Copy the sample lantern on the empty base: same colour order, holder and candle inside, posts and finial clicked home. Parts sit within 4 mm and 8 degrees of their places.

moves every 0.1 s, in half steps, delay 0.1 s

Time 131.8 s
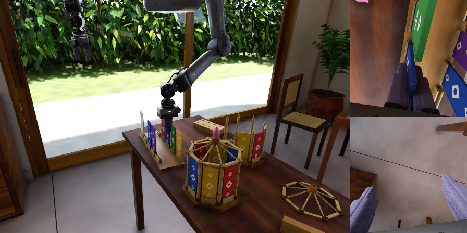C522 R361550591500600500585500447094e356423638 L492626505500600501408500461009e557525543

Le509486447
Le507484448
Le505482448
Le501480448
Le499480448
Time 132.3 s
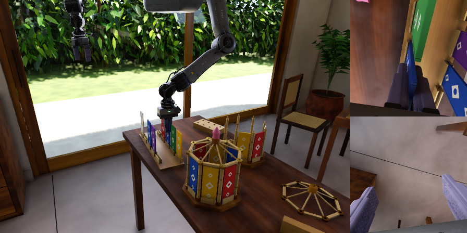C522 R361550591500600500585500447094e356423638 L492626505500600501408500460009e559521530

Le495478449
Le493478451
Le491476451
L500502502e489476453
Le484476456
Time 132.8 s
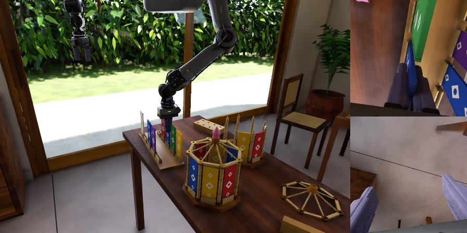C522 R361550591500600500585500447094e356423638 L492626505500600501408500460009e557516516

L500498502e486476460
L500482500e499482472
L500460500e516484482
L500430500
L500406500500498500500
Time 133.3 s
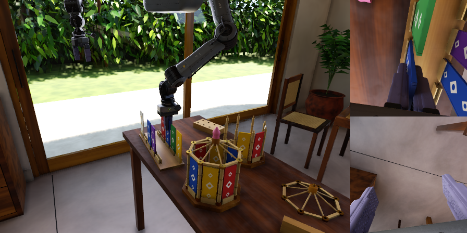C522 R361550591500600500585500447094e356423638 L492622505500600500408500461009e557510507

L504394496
L509392495e523466470
L509390495500498498500e515464467
L515396493e512456461
L535418489502498498500e527442456
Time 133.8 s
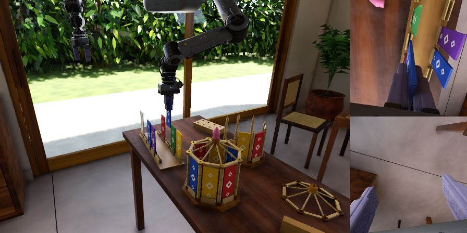C522 R361550591500600500585500447094e356423638 L493593505499600499409499459009e565501500

L560442480e549440471
L583472474502498498500
L598492468
L604500464500498500500
L604500464500496502500
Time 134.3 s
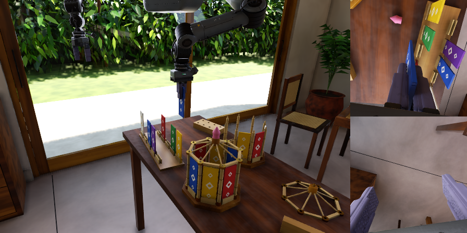C522 R361550591500600500585500447094e356423638 L511580499501600500409501458009e581486495

L604502466
L604500466
L602500464500498500500
L602500464
L604500464500498500500
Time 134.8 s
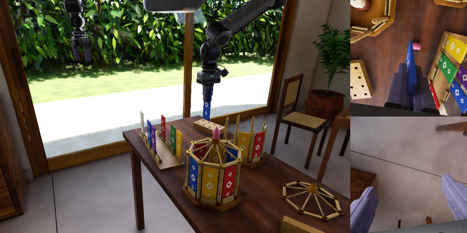C522 R361550591500600500585500447094e356423638 L540580489500600500410500456009e601467501

L600500466500498500500
L585500470500498500500
L560500480
L531500491
L510500497
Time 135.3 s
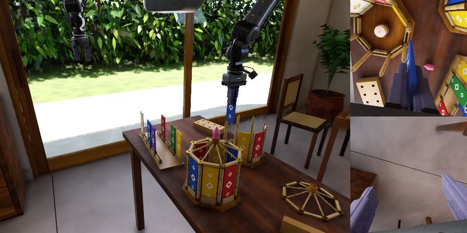C522 R361550591500600500585500447094e356423638 L565580481500600501411500454009e608454506

hold
hold
L498524502
L496550502
L498574502
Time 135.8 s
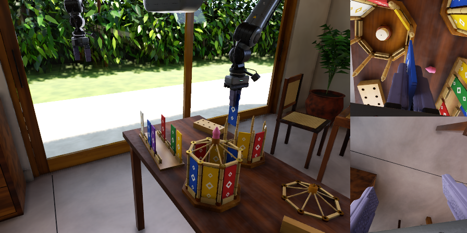C522 R361550591500600500585500447094e356423638 L566583481500600501411500454009e608455505

L500588498
L500596500
L500596502
L500592502e462568498
L500582500
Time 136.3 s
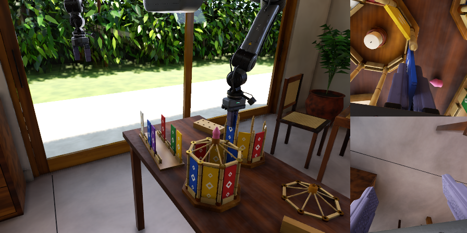C522 R361550591500600500585500447094e356423638 L566609481500600501411500454009e600474505

L500558498
L502536500
L500524500
L500522500
L500522500
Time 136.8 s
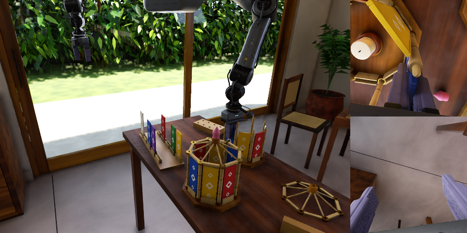C522 R361550591500600500585500447094e356423638 L566622481500600501411500454009e593486505

L500518500
L500510500
hold
L500504500
hold
L500504500500500500516
hold
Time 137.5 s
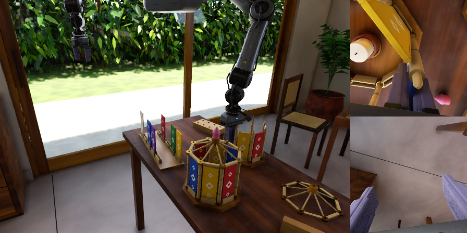C522 R361550591500600500585500447094e356423638 L566624481500600501411500454009e591488506

hold
hold
hold
hold
hold
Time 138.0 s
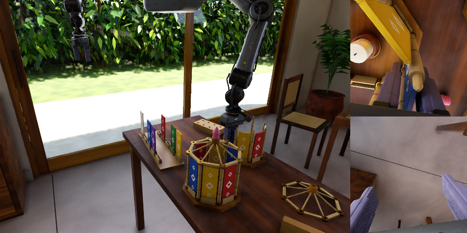C522 R361550591500600500585500447094e356423638 L566625481500600501411500454025e591489506

hold
L500472500
L500442500
L502416496
L496402500500500500505
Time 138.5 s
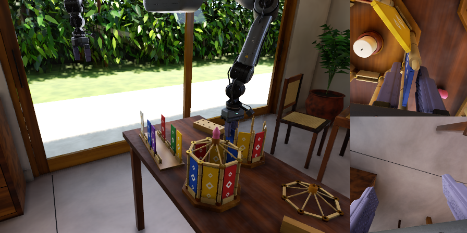C522 R361550591500600500585500447094e356423638 L566616481500600500411500454025e595484505

L478406496
L454424493500502500500
L421462490
L401500490502504500500
L391520489
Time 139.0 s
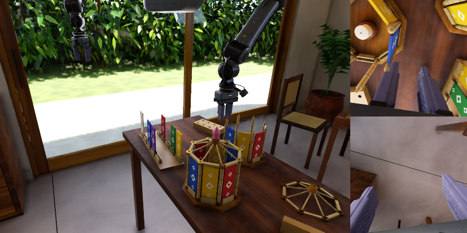C522 R361550591500600500585500447094e356423638 L553598479500600500411500455030e600472503

L393522485500502500500
L395520485500504500500
L395520487
L393520487500502500500
L397520488498504500500
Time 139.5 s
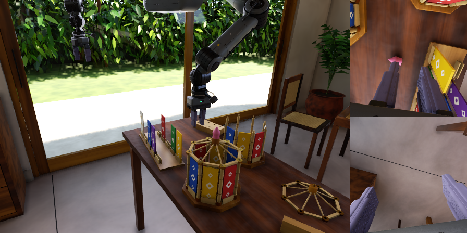C522 R361550591500600500585500447094e356423638 L524604475500600501409500458030e582488498

L413518489
L437512492500502500500
L466506495
hold
hold
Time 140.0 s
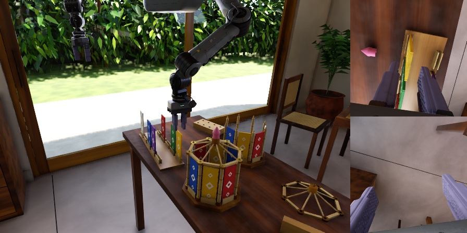C522 R361550591500600500585500447094e356423638 L506607473500600500408500460030e565497495

hold
L500522500
L500546502
L498564504
L498570502
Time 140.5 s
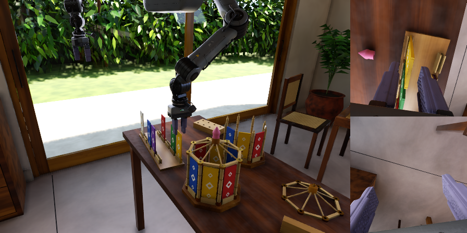C522 R361550591500600500585500447094e356423638 L506614473500600500408500460030e562499496

L500556500
L502536500498500500471
L502520498
L500512500
L498506500
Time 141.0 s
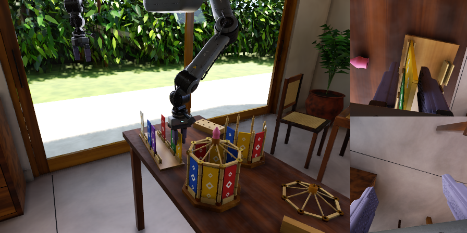C522 R361550591500600500585500447094e356423638 L506626473500600500408500460030e554504500

hold
hold
hold
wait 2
L500482500
L500462500e526480485
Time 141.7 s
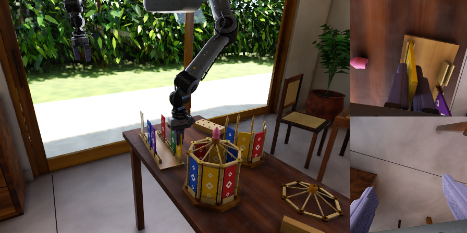C522 R361550591500600500585500447094e356423638 L506626473500600500408500460009e554505500

L506434501502498500500
L512412503502492500500
L535412514500484500500
L559424528500478500500
L577436536502476500500
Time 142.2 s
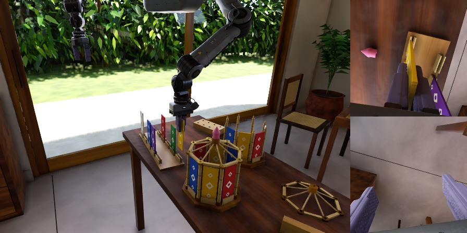C522 R361550590500600500585500447094e356423638 L509607474500600499411499454009e568496496

L585444539502476500500
L587450539502474498500
L589450539502474498500
L587448539500476500500
L587448539500476500500
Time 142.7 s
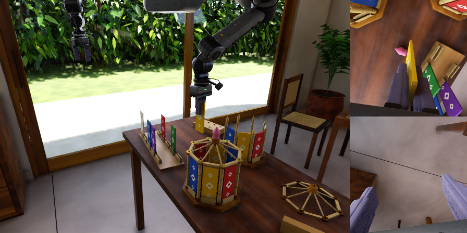C522 R361550591500600500585500447094e356423638 L532591485500600500424500435009e592480500

L587450539502474500500
L587454539502474500500
L590472541500476500500
L596492544500476500500
L598500544500474500500
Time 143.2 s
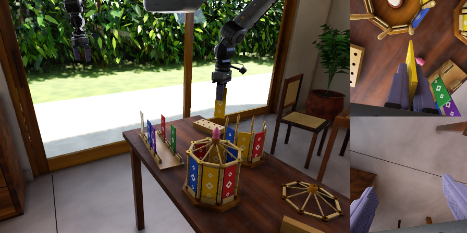C522 R361550591500600500585500447094e356423638 L556579496501600500442500418009e608456506

L598502542500476500500
L598504544500476500500
L596504544500476500500
L581504536500480500500
L560502526500484500500
